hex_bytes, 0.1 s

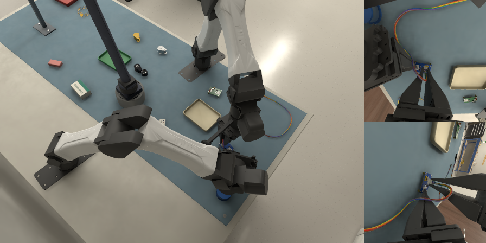R 143 806 379, 40 61 69, 11 -78 62, 0. L 123 788 401, 5 100 2, -55 1 84, 9. Camera 823, -1 85 52, 100 1 0

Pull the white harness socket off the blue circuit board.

800800800800800800FE48137E77CE82680E803FFF
